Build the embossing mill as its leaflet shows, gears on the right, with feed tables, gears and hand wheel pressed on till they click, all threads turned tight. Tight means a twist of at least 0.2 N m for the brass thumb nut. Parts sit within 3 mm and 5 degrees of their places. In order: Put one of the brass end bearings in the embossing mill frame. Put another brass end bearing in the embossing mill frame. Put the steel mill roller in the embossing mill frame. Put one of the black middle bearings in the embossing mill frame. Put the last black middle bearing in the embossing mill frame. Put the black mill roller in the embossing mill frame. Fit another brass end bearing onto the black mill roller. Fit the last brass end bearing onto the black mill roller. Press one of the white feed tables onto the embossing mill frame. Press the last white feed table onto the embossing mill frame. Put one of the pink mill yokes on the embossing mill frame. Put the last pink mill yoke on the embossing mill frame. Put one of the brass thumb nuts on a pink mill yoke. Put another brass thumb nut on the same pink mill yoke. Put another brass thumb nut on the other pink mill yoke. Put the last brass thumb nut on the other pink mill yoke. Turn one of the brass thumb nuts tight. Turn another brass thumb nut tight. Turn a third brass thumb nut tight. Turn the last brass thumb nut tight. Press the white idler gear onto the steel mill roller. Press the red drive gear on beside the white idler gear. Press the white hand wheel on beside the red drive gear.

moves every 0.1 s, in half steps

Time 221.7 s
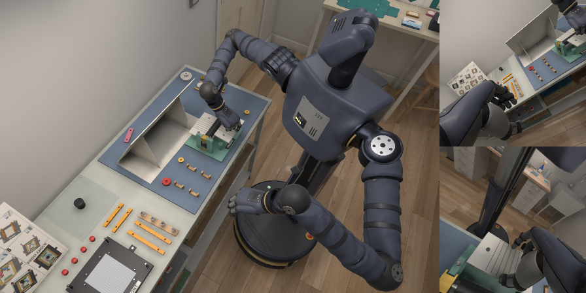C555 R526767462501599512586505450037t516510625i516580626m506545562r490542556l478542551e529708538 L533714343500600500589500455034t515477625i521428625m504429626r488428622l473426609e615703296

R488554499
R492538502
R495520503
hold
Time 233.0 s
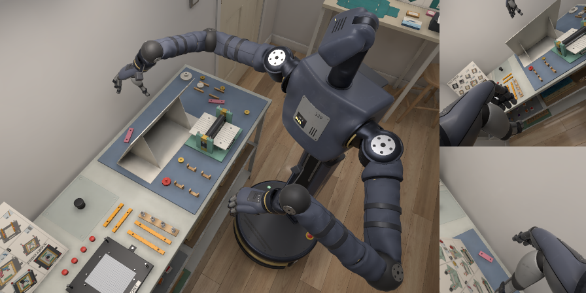C555 R427718465500600500401500515096t515488623i521602625m504606625r487607621l472604602e503694519 L533714343500600500589500455034t515477625i521428625m504429626r488428622l473426609e616703296

Re503466510
Re505472511
Re504474509
Re504474509
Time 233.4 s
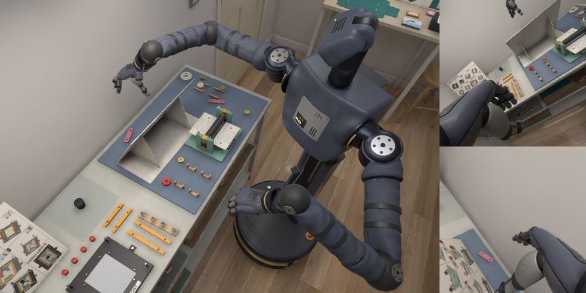C555 R427718465500600500401500515096t515488623i521602625m504606625r487607621l472604602e504688521 L533714343500600500589500455034t515477625i521428625m504429626r488428622l473426609e615703296

Re503476505
Re503478505 Le502500499
Re502478504 Le500502500
Re504478503 Le498504501
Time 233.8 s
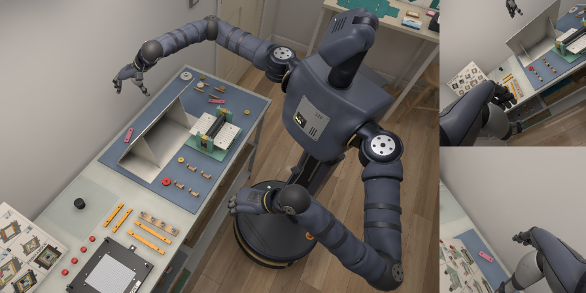C555 R427718465500600500401500515096t515488623i521602625m504606625r487607621l472604602e504683522 L533715343500600500589500455034t515477625i521428625m504429626r488428622l473426609e616703296

Re503478501
Re503480501 Le500500500
R502500499e502480499
Re502480499
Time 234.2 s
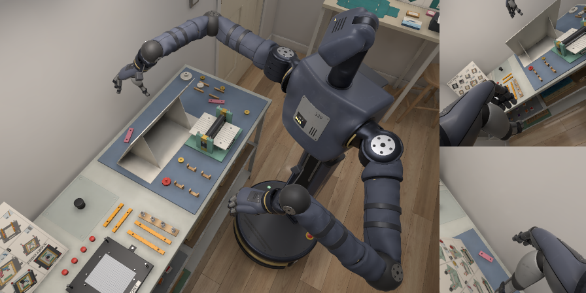C555 R427718465500600500401500516096t515488623i521602625m504606625r487607621l472604602e505679523 L533715343500600500589500455034t515477625i521428625m504429626r488428622l473426609e615703296

Re502478499
Re502478499
Re501476497
hold
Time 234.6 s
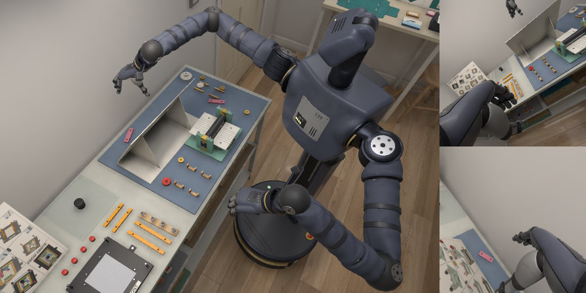C555 R428718465500600500401500515096t515488623i521602625m504606625r487607621l472604602e505674523 L533714343500600500589500455034t515477625i521428625m504429626r488428622l473426609e615703296

Re503488501
hold
hold
hold
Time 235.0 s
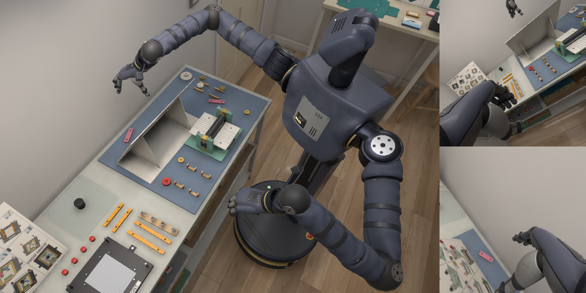C555 R427718465500600500401500516096t515488623i521602625m504606625r487607621l472604602e505672523 L533714343500600500589500455034t515477625i521428625m504429626r488428622l473426609e615703296

R495512503t500512501i500495500m500493500r500492500l500495503
R490526507t500516501i500490500m500488500r500488500l500491505
R483540510t500514501m500488500r500488500l500491504
R477552513t500512500i500495498m500488500r500488500l501490504
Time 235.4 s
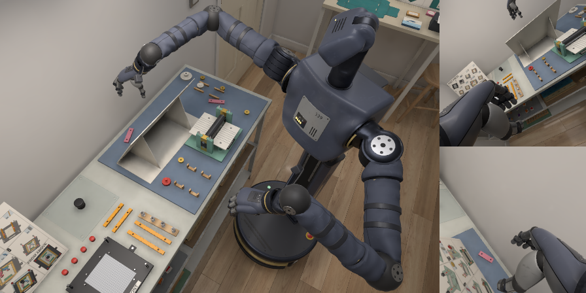C555 R425723466500600500401501515076t515502624i521592626m504595625r487596622l472596607e505673523 L533714343500600500589500455034t515477625i521428625m504429626r488428622l473426609e615703296

R476558514501500502500t500513500i500493499m500488500r500488500l501492503
R476560514t500513500i500489500m500488500r500488500l500487502
R476560514t500511500i500488500m500488500r500488500l500486501
R476558514t500508500i500488500m500488500r500488500
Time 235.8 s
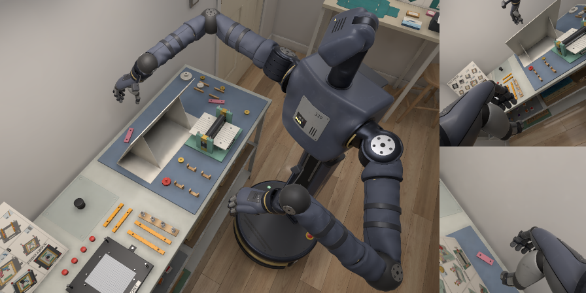C555 R421734469500600500401500515052t515515625i521583626m504582626r487583622l473583610e503676521 L533714343500600500589500455034t515477625i521428625m504429626r488428622l473426609e615703296

R476558514t500502500i500495500m500495500r500495500l500498499
R476560514t500502500i500495500m500496500r500496500l500497500
R476560514i500498500l500497500
R476560514t500506499i500495499m500497499
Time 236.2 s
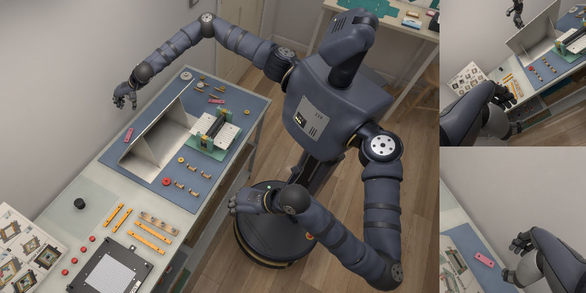C555 R415748472500600500401500515037t515521625i521573626m504573626r487573622l472575609e500678517 L533714343500600500589500455034t515477625i521428625m504429626r488428622l473426609e615703296

R476558514t500502500i500498500m500499500
R477558513t500499500
R481558511t500498500
R486556509
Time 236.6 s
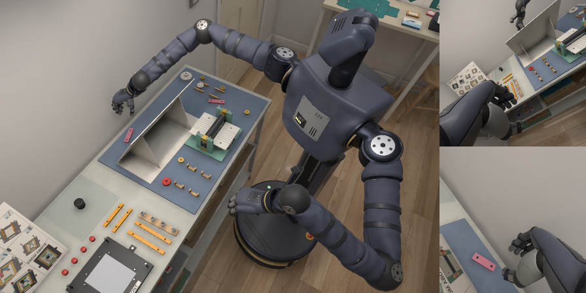C555 R410761475500600500401500515035t515522624i521571625m504572625r487573622l473574609e497682512 L533714343500600500589500455034t515477625i521428625m504429626r488428622l473426609e615703296

R492552506
R494552505
R495550503
R496548502
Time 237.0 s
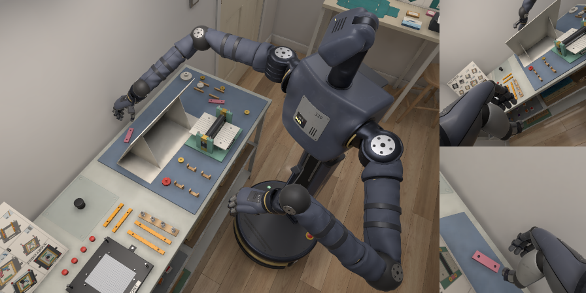C555 R408773476500600500401500515035t515522624i521571625m504572625r487573622l473574609e494686508 L533714343500600500589500455034t515477625i521428625m504429626r488428622l473426609e615703296

R498546501
R500544500
R500536500
R500528500
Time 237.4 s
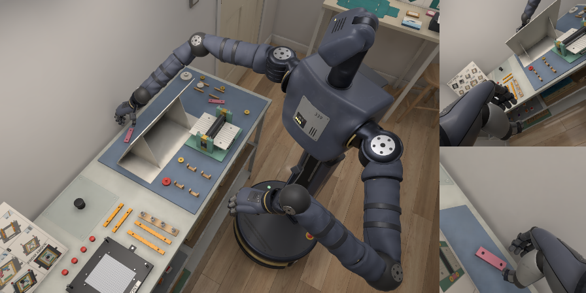C555 R408782476500600500401500515035t515522624i521571625m504572625r487573622l473574609e493691504 L533714343500600500589500455034t515477625i521428625m504429626r488428622l473426609e615703296

R501516502
hold
hold
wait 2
R499500498
